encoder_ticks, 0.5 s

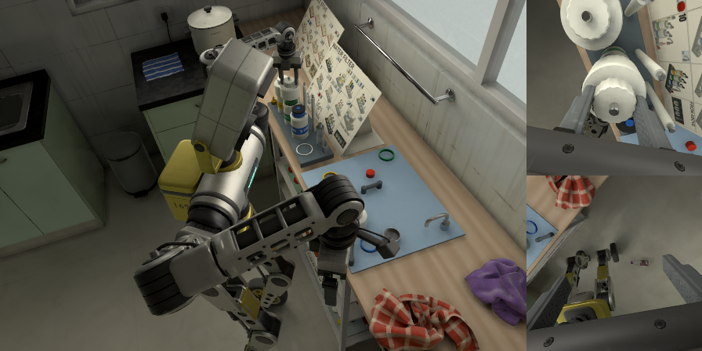R joints -16 138 44 92 -43 102 -146, 368 -270 479, 0 0 -100, 0 -100 0, 110. L joints 80 137 -80 95 -83 92 50, 55 645 239, 0 0 -100, 100 2 0, 46. Torso joints 446. Base. Camera 412 -639 1158, -26 63 -74, 96 26 -12
1863,3616,2544,3100,1564,3210,381,110,2957,3602,1134,3126,1109,3095,2617,46,446,0,0,2048

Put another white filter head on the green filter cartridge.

1863,3616,2544,3100,1564,3210,381,110,2976,3600,1057,3134,1090,3032,2618,41,446,0,0,2048
